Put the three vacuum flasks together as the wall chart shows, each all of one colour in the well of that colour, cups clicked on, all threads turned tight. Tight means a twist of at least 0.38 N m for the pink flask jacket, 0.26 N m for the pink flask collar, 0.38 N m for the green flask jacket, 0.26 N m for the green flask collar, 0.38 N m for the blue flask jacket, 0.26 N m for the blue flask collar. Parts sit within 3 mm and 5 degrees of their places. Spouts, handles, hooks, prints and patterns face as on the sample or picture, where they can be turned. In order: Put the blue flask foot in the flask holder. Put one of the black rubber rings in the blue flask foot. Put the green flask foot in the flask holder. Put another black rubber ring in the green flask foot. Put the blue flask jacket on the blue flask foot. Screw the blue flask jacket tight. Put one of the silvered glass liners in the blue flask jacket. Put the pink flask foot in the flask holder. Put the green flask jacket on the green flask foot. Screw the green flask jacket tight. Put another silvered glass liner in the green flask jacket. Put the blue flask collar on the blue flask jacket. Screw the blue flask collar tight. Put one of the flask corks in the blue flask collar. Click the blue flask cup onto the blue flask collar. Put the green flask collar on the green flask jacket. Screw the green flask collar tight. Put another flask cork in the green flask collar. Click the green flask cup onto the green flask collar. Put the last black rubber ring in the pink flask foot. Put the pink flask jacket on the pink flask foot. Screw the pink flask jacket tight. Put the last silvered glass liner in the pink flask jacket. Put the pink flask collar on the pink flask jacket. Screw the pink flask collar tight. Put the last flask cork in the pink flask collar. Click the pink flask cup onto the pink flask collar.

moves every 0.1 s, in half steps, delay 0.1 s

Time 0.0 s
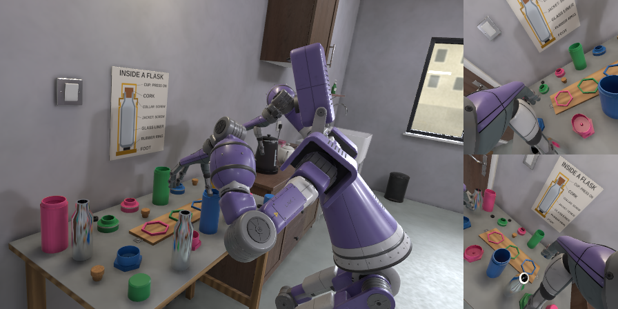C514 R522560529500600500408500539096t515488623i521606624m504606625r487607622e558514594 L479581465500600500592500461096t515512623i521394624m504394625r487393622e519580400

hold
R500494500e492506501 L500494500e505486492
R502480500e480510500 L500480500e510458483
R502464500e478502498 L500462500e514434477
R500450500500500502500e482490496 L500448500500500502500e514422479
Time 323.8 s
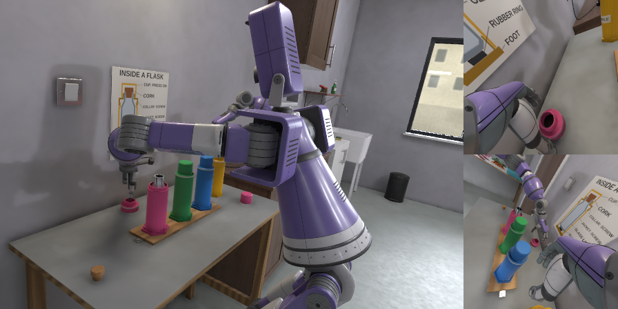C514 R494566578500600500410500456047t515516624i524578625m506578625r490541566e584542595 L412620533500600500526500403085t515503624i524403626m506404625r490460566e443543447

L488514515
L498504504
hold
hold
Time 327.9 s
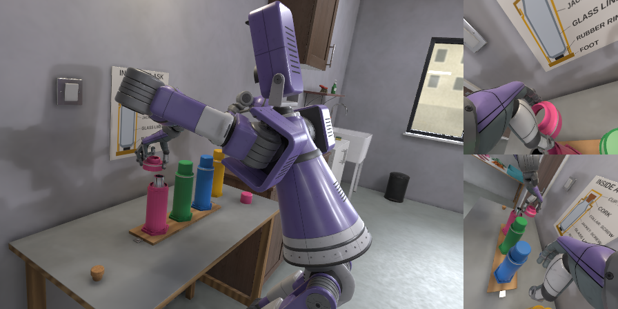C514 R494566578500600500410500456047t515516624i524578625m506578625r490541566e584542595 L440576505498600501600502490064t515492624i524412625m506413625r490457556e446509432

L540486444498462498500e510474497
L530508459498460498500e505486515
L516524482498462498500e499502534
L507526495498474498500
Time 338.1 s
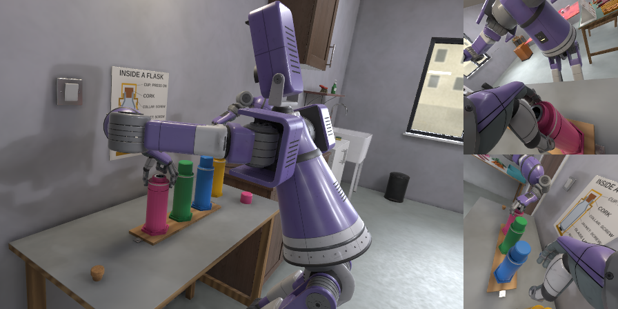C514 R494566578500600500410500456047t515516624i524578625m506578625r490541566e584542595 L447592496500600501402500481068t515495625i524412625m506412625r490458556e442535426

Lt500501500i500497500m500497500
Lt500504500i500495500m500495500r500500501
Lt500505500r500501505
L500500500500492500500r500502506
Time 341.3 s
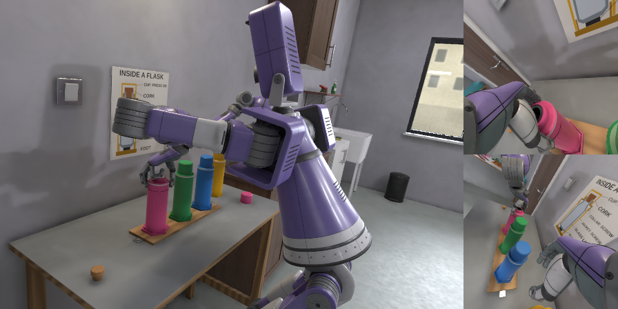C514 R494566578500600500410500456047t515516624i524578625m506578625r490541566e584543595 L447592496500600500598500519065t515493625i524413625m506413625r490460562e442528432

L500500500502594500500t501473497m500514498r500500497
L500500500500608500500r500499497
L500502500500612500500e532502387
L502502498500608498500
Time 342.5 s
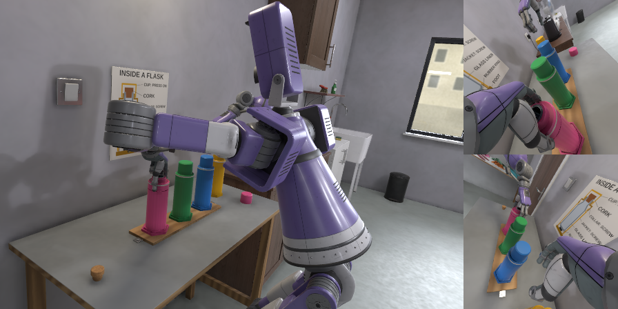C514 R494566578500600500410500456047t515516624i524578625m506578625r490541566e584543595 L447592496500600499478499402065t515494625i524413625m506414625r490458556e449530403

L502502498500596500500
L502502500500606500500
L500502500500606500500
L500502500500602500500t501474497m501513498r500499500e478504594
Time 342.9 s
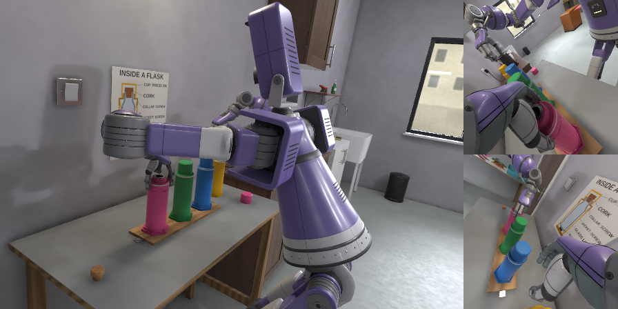C514 R494566578500600500410500456047t515516624i524578625m506578625r490541566e584543595 L447593496500600500418500442065t515494625i524414625m506414625r490458556e444536418

L502500500498570500500t500487500i500506500m500506500
L502498500498532500500t500501500i500499500m499500500r500501500
L500498498500508500500m500499500r500501500
Lt500501500i500498500m500498500
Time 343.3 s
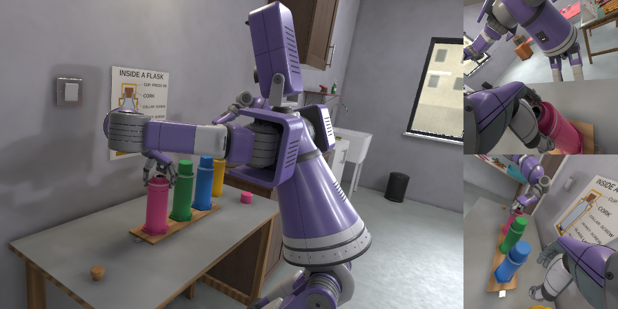C514 R494566578500600500410500456047t515516624i524578625m506578625r490541566e584543595 L447593496500600500402500480068t515496625i524413625m505413625r490458556e442535426

Lt500501500i500498500m500498500
Lt500502500i500497500m500497500
Lt501505500i500495500m500494500r500501504
Lm501495500r500501505
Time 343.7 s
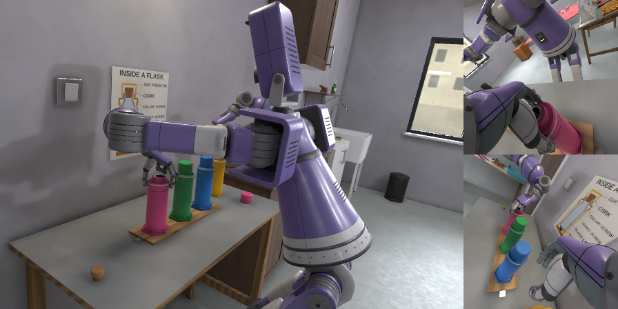C514 R494566578500600500410500456047t515516624i524578625m506578625r490541566e584543595 L447592496500600500402500481073t515498624i524410625m505410625r490458556e442535426

L500500500500478500500t500502500i500497500r500502506
L500500502500446500500r500501506
L500502500500418500500e516494427
L500500498500400500500r500500503
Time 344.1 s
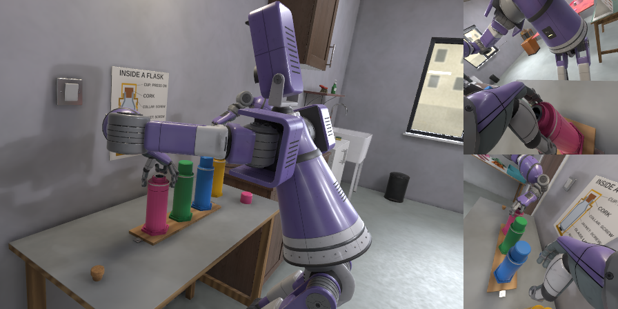C514 R494566578500600500410500456047t515516624i524578625m506578625r490541566e584543595 L447592496500600500410500455080t515501624i524406625m506406625r490460564e444535417

L500500498500396500500
L500500500500400500500e527478430
L500500500500408502500
L500498500502416500500e520474462
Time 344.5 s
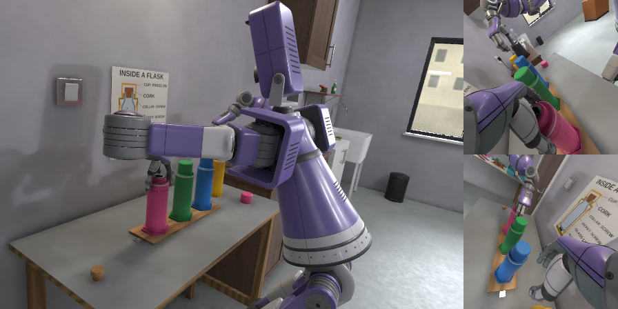C514 R494566578500600500410500456047t515516624i524578625m506578625r490541566e584542595 L447593496500600499465499406080t515501624i524406625m506406625r490460566e449531403

L500500500502424500500
L500500500500426500500e507486487
L502500500500426500500
L500500500500424500500e495498514
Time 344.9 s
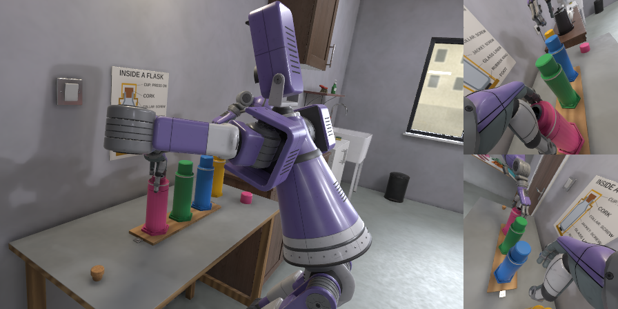C514 R494566578500600500410500456047t515516624i524578625m506578625r490541566e584542595 L447593496500600499521499402080t515501624i524406625m506406625r490460566e451528399

L498500502500418500500
L498498502502408500500e477500552
Re502502500 L498500502502396500500
L498498502500392502500
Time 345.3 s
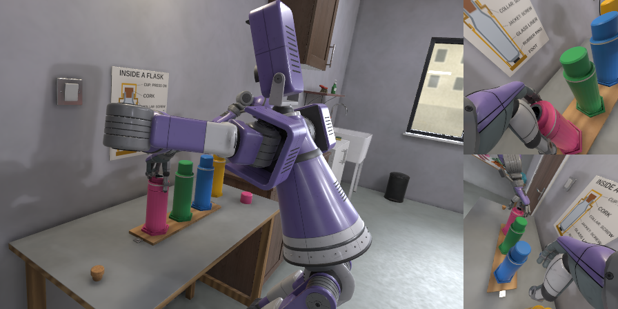C514 R494566578500600500410500456047t515516624i524578625m506578625r490541566e584543595 L447593496501600500576499435080t515501624i524406625m506406625r490460566e447527410

L498496504500394502500
L500504500498402500500
L500502500498420500500t500497500i500504500m500504500e489506585
L502502500498444500500t500496500i500505500m500505500
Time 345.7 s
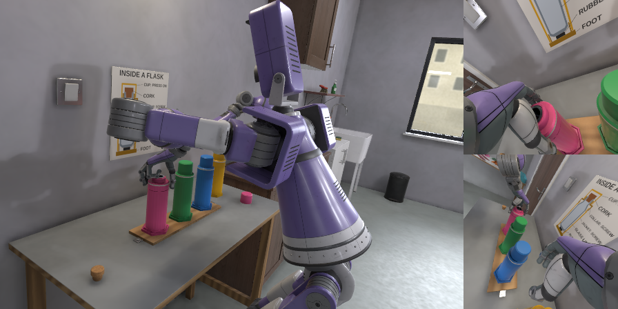C514 R494566578500600500410500456047t515516624i524578625m506578625r490541566e584542595 L447593496500600501600500503080t515501624i524406625m506406625r490460566e442528431

L502500500498468500500t500496500i500505500m500505500e499490534
L500498500498486500500t500496500i500504500m500504500
Lt500499500i500501500m500501500
Lt500493500i500504500m500504499r500499499
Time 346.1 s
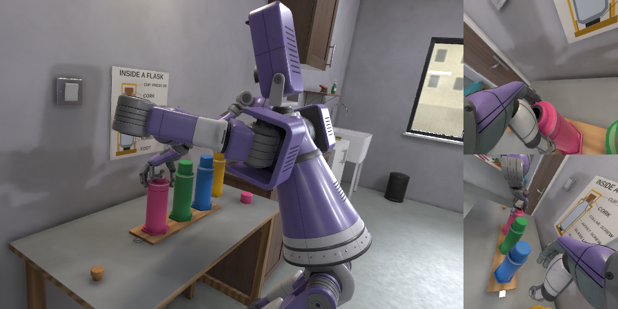C514 R494566578500600500410500456047t515516624i524578625m506578625r490541566e584542595 L447592496500600500597500524070t515496624i524412625m506411625r490460566e442527435

Lt501483500i499508500m500508499r500500497
Lt501474498i499513500m500512498
L500502498500510500500r500500497
L500502498500544500500t501473497i499515499m500514498r500500497
L500502500500578500500e506492424
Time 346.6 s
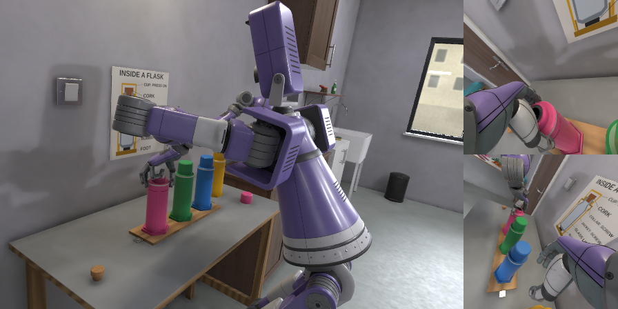C514 R494566578500600500410500456047t515516624i524578625m506578625r490541566e584542595 L447593496500600500598500518065t516493625i524413625m506413625r490460562e442527432

L500502498500600500500r500500497
L500502498500610500500e526500386
L500502498500612498500r500499497
L500502498500608498500
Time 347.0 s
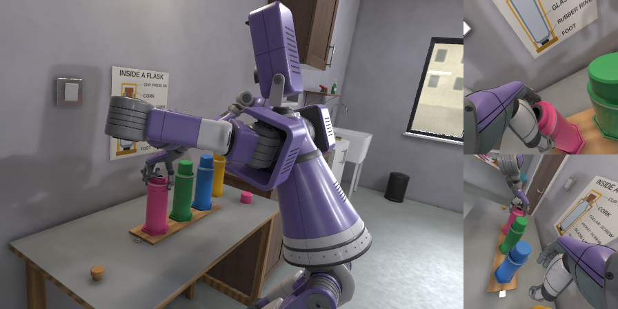C514 R494566578500600500410500456047t515516624i524578625m506578625r490541566e584542595 L447593496500600499584499446065t516493625i524414625m506413625r490460559e447526410

L502502498502596498500e527490436
L502502498502586498500r500499499
L500502498500578498500
L498502500500574500500
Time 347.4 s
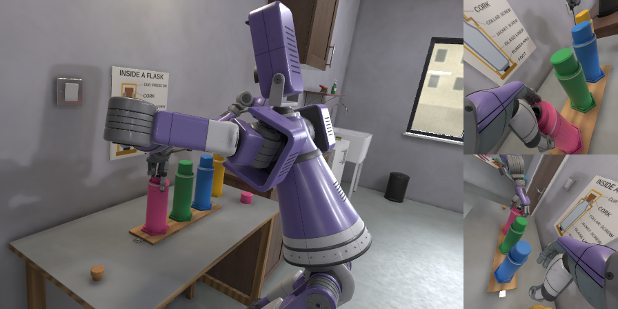C514 R494566578500600500410500456047t515516624i524578625m506578625r490541566e584543595 L447593496500600499530499405065t515493625i524413625m506413625r490458557e451524400

L498502500500570500500r500499499e495510506
L498502500500574500500e491536509
L500502500500580498500e483554524
L500502500500590498500
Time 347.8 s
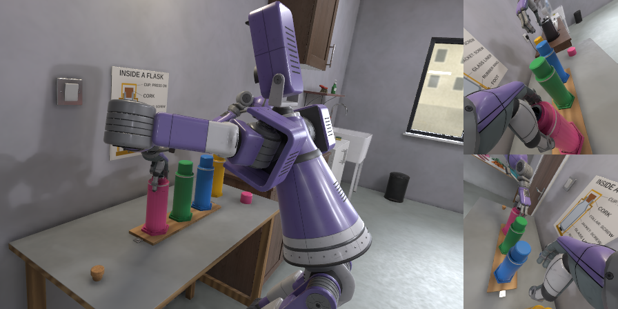C514 R494566578500600500410500456047t515516624i524578625m506578625r490541566e584542595 L447593496500600499476499403065t515493625i524414625m506413625r490457556e449531403

L500502500500598500500
L500502500500606500500
L500502500500606500500
L502502500500596500500
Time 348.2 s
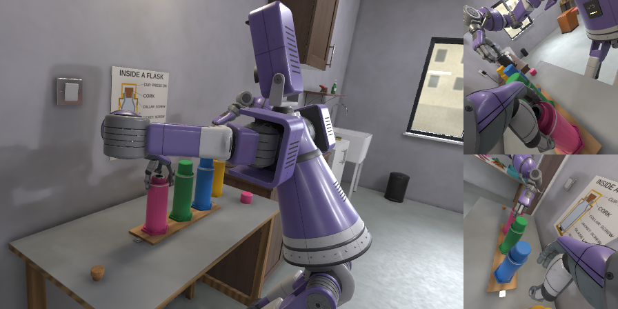C514 R494566578500600500410500456047t515516624i524578625m506578625r490541566e584542595 L447593496500600500417500445065t516494625i524414625m506413625r490457556e444536418

L502502500500562500500t498473496
hold
Lt494473496
hold
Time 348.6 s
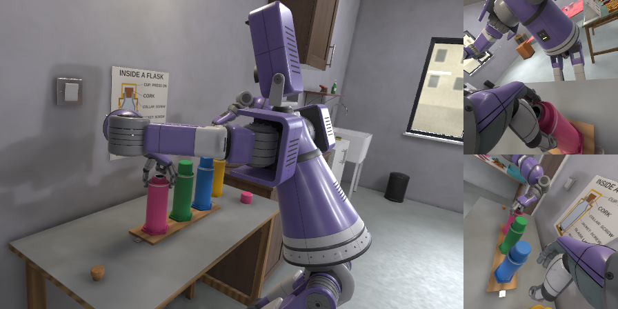C514 R494566578500600500410500456047t515516624i524578625m506578625r490541566e584542595 L447593496500600500403500477065t520494624i523414625m505414625r490457556e443537425

L500502498500504500500t492473497
L500502498500512500500
L500502498500520500500e498494516
L500502500498516500500t491472497
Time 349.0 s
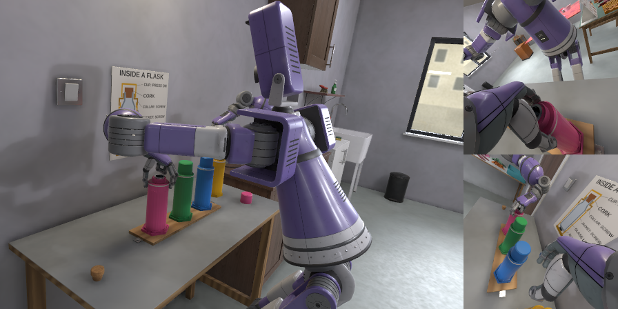C514 R494566578500600500410500456047t515516624i524578625m506578625r490541566e584542595 L447593496500600501402500483065t520494624i522413625m505415625r490457556e442536427

L500502500498510500500t489472496i501514499
L500502498t487472496
hold
Lt488476497i501512500m501509499
L500500498t494490500i501505500m501504500
Lt500501500i500499500m500499500
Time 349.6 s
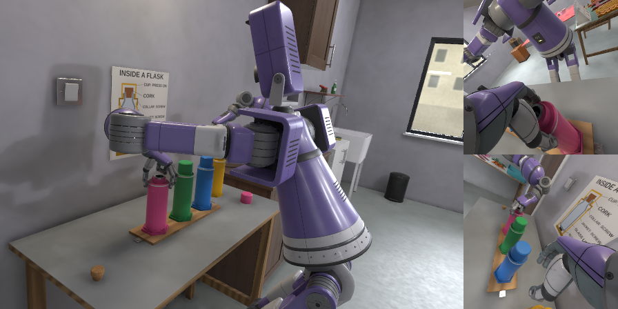C514 R494566578500600500410500456047t515516624i524578625m506578625r490541566e584542595 L447593496500600500401500484065t521494624i522413625m504415625r490457556e442536427

Lt500501500i500499500
L500500498500504500500t500501500i500498500m500498500
L500492500500490500500t500502500i500498500m500498500
L500480500500474500500t499504500i500496500m501495500
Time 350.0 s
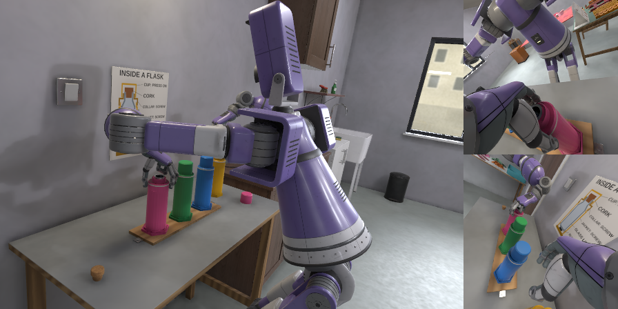C514 R494566578500600500410500456047t515516624i524578625m506578625r490541566e584542595 L447592496500600500401500483070t521497624i522411625m504412625r490457556e442536427

L500466500500466500500t497508500i501492500m501490500r500502505
L500456500500464500500t496506500m502492500r500501505
L500444498500464500500t496503500i501496500r500500506
L498438496500464500500t496498500i501502500m501502500r500501507e510468461
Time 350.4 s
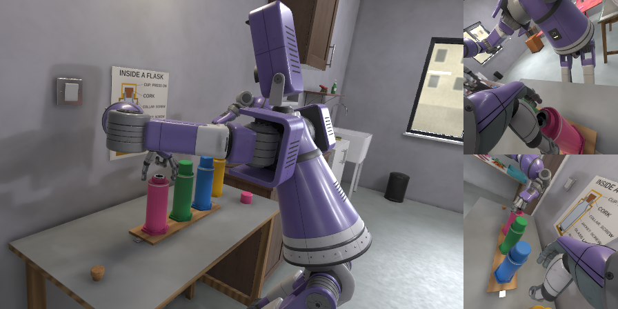C514 R494566578500600500410500456047t515516624i524578625m506578625r490541566e584542595 L447583496500600499409500458085t518504624i523403625m506404625r490458561e444532420

L494442481502464500500t497492500i501509500m501508500
L488454463500464500500t498488500i501512500m500512500
L483482448500464500500t500489500i500512500m500512500
L480508442500462500500t500489500i500511500m500511500
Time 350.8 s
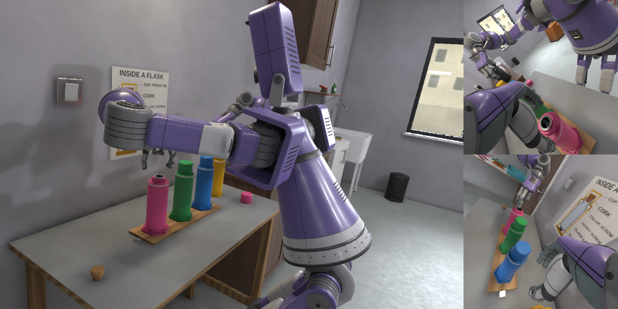C514 R494566578500600500410500456047t515516624i524578625m506578625r490541566e584543595 L445574489500600500424500435063t515493625i524415625m506415625r490460566e448529407

L480528440500464498500t500491500i500505500m500505500
L482536442500464498500t500497500i500504500m500504500
L482540444500464500500t500497500
L483542448500466500500t500498500i500503500m500502500r500500499
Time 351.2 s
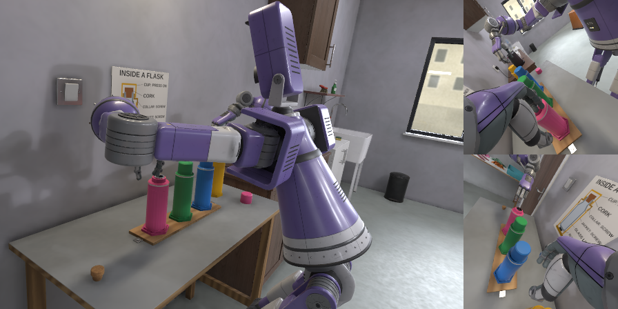C514 R494566578500600500410500456047t515516624i524578625m506578625r490541566e584543595 L440581476500600500445500417049t515486625i524422625m506421625r490460566e455533392

L483546448500464500500t500501500i500501500r500500499
L485544450500464500500t500496500i500502500m500502500
L485542450500464500500t500499500i500499500m501500500r500500501
L483544450500464502500m501500500r500500501
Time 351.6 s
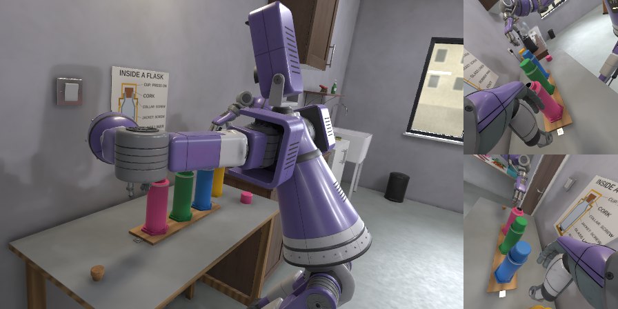C514 R494566578500600500410500456047t515516624i524578625m506578625r490541566e584543595 L437591465501600500470501405045t515483625i524423625m506423625r490460566e464536381

L483546448498464502500i500499500m500499500
L483544448498464500500
L483544448500464500500
L485544450500464500500
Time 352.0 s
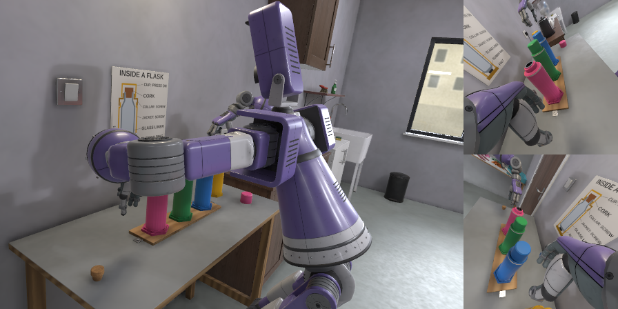C514 R494566578500600500410500456047t515516624i524578625m506578625r490541566e584543595 L433600454500600500497500400046t515484625i524422625m506422625r490460566e473537373

L485544450500464500500
L483544448500464502500
L483544448500464502500
L483546448500464500500
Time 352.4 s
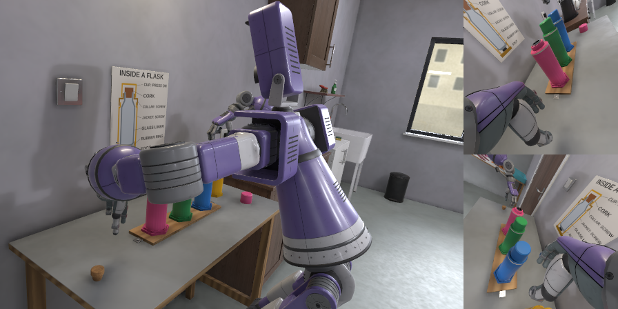C514 R494566578500600500410500456047t515516624i524578625m506578625r490541566e584543595 L430610443500600500524500403046t515484625i524422625m506422625r490460566e480537368

Re498500500 L483546448500464500500e524506486
L485544450500464500500
L484538456500462500500
L488534461498464500500
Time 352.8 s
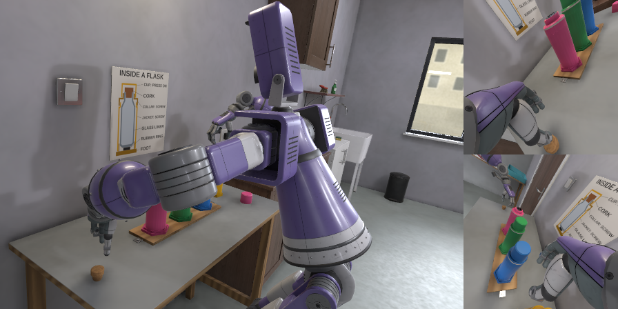C514 R494566578500600500410500456047t515516624i524578625m506578625r490541566e584543595 L426619432501600500549500413046t515484625i524422625m506422625r490460566e485538366

L489528469498464502500
L492520477500464502500
L497510488500476500500
L498504496500490500500
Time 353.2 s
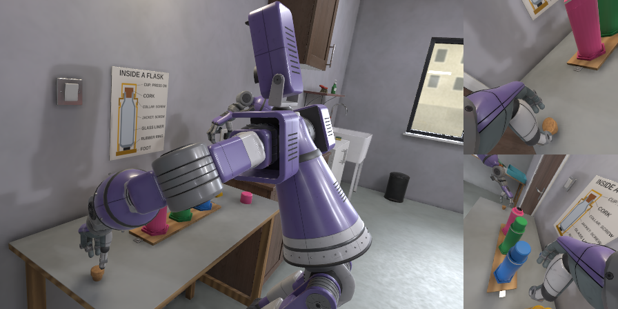C514 R494566578500600500410500456047t515516624i524578625m506578625r490541566e584543595 L425624427500600500568500427046t515484625i524422625m506422625r490460566e486537365

hold
L500500500
Rt500498500i500502500m500502500 Li500501500m500501500
R508510503500508500500t500493500i500508500m500508500 L500508500
R517526506500518500500t500489500i500511500m500511500 L500518500t500498500i500502500
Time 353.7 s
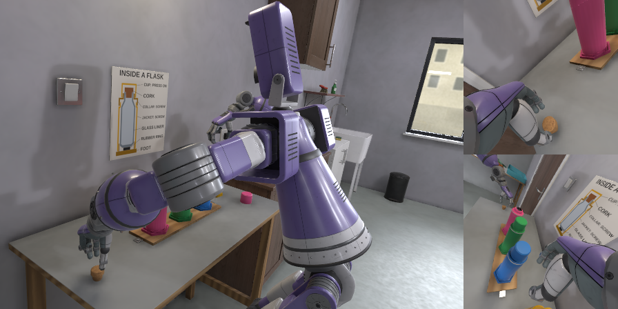C514 R494566578500600500410500456049t515515624i524579625m506579625r490541566e585543595 L424624427500600500569500428046t515484625i524423625m506423625r490460566e486537366

R531544509500524500500 L500526500t500497500i500501500m500501500
R545560513500526500500 L500530502t500492499i500503500m500503500r500500498
R553570515500524500500 L500526502t500497500i500504500m500504500r500500499
R554574518500524500500 L500518500t500496500i500505500m500505500
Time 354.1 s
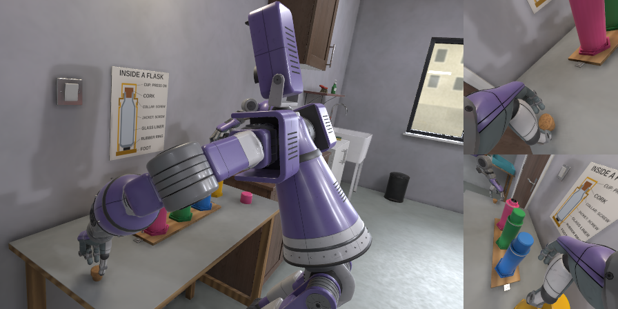C514 R502576580500600500404500473069t515505624i524589625m506589625r490541566e600538591 L424630427500600500569500428039t515479624i524425625m506425625r490460565e483538367

R556576518500524500500 L500510498t500497500i500505500m500505500r500500501
R555576516500524500500 Lt500496500i500505500m500505500
R554576518500524500500 Lt500496500i500505500m500505500
R554576518500524500500 Lt500496500i500505500m500505500
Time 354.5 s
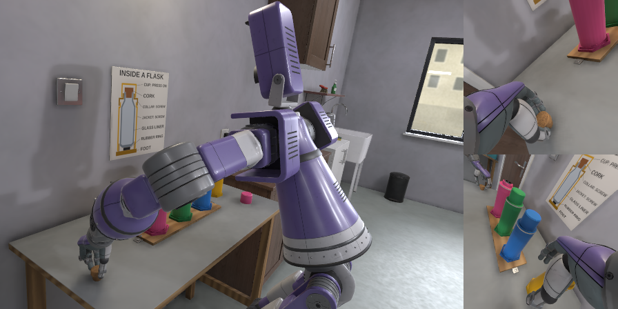C514 R514593584500600500400500491069t515505624i524589625m506589625r490541566e611529584 L424632427500600500569500428030t515476624i524431625m506431625r490460566e482538368

R554574518500524500500 Lt500499500i500501500m500501500
R554576518500526500500e520488486 Lt501492498i499503499m500503499r500500499
R552574517500526500500 Lt501484496i499507498m500506498r500500497
R549568515500524500500 Lt502479494i499510497m500509496
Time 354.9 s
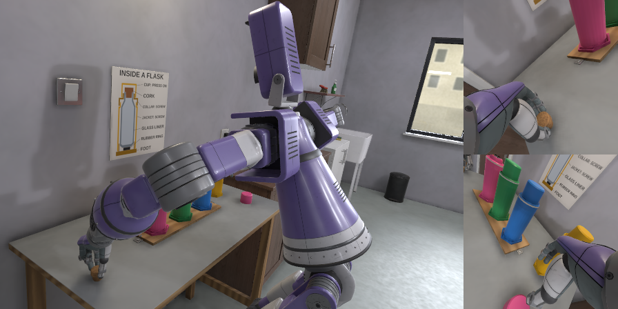C514 R526610588500600500400500510069t515505624i524589625m506589625r490541566e615526581 L424631427500600500569500428027t515475624i524432626m506432625r490460566e482538368

R543556512500524500500 L500498502t501481494r500500497
R529538509502524500500 L500494502t502480494i498511497m499510496r500500497
R516522506502516500500 L500482502500506500500
L502468504500510500500r500500497
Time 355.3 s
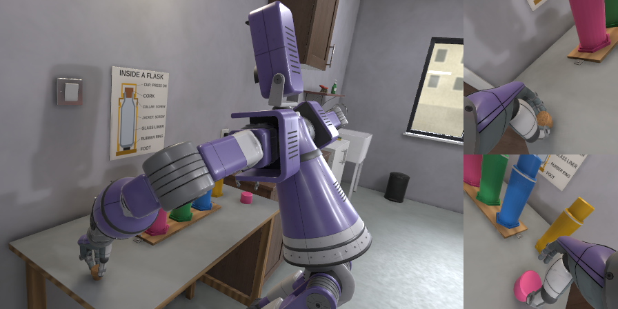C514 R534621590500600500404500527069t515505624i524589625m506589625r490541566e617528580 L424631427500600500569500427025t515473624i524433625m506433625r490460561e483538367

L508448523500514500500
L514432544500514500500i499511497r500499497e515498491
L520426558500514500500e509500495
L523424569500514500500e498502500
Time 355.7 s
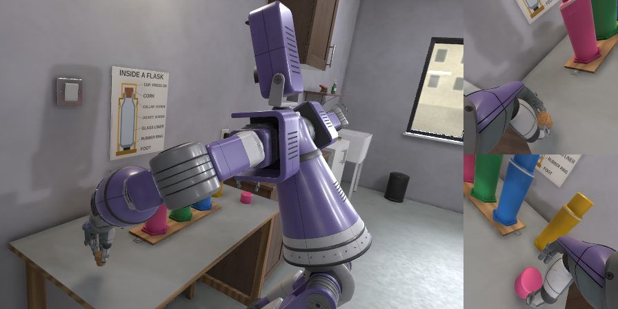C514 R534621590500600500404500528069t515505624i524589625m506589625r490541566e617528580 L426618434500600500561500421025t515473624i524433625m505433625r490459558e486537366

L523428573500514500500r500499498
L524432575500514498500
L524434577500514498500
L526434579502514500500t501480494r499499499
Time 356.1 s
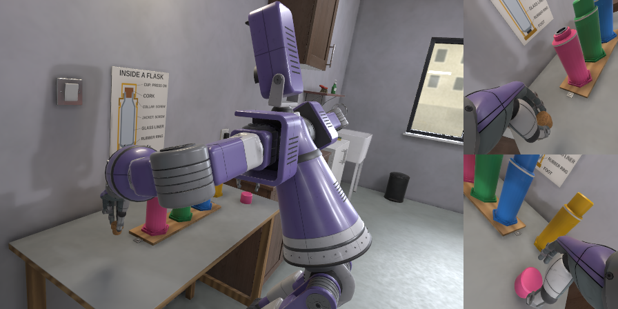C514 R534621590500600500404500528069t515505624i524589625m506589625r490541566e617528580 L432603450500600500552500415025t515473624i524433625m505433625r490458556e481537368

L526436577502514500500
L526432579500514500500
L524432579500514500500
L524436577500514498500
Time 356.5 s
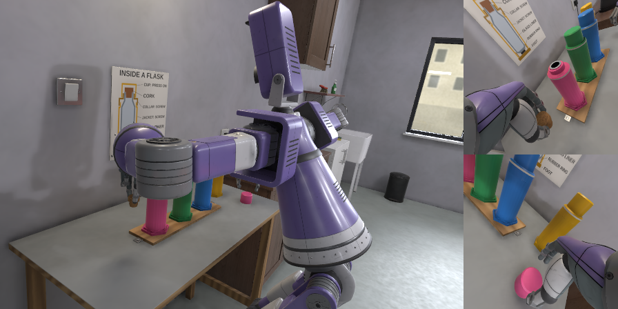C514 R534621590500600500404500528069t515505624i524589625m506589625r490541566e617528580 L437588467499600500543500410025t514473624i524433625m505433625r489457555e470536375

L526438579500514498500e440480554
L526438581500514500500e442472560
L526448581502514500500e447472563
L528462583502514500500e448476571
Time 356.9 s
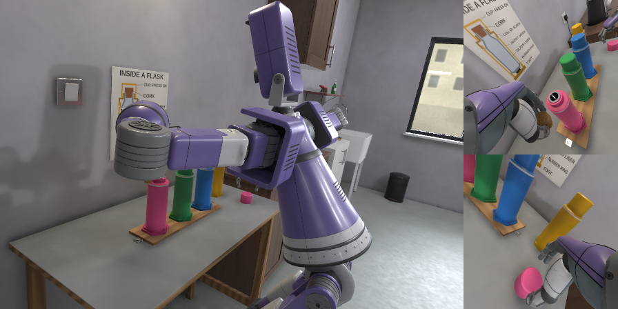C514 R534621590500600500404500528069t515505624i524589625m506589625r490541566e617528580 L443575484500600500534500406025t514473624i524433625m505433625r489457555e458531389

L522490565500514500500
L512518537500512500500
L504520517502508500500
L502510504
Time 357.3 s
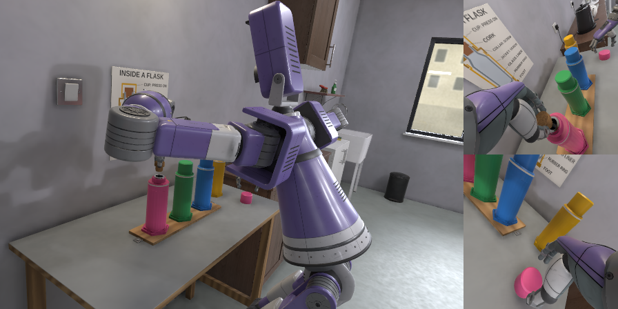C514 R534621590500600500404500528069t515505624i524589625m506589625r490541566e617528580 L447574496500600500524500403025t514473624i524433625m505433625r489457555e452530397

hold
hold
L500506500498502500500t503477493i498513496m500511496
L498512500t504473491i498515496m500513495
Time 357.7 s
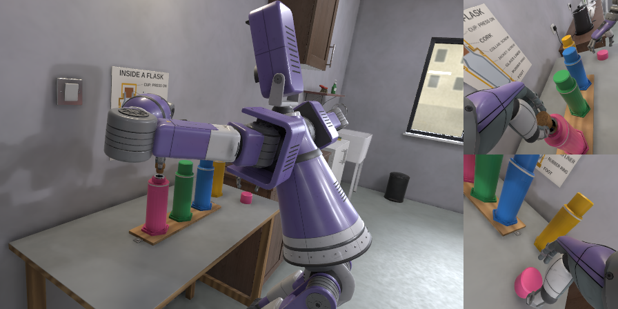C514 R534621590500600500404500528069t515505624i524589625m506589625r490541566e617528580 L447575496500600500523500403025t514473624i524433625m505433625r489457555e452530397

L498516500498500500500
L500516500t503472490
L500516500t503472490
L500516500
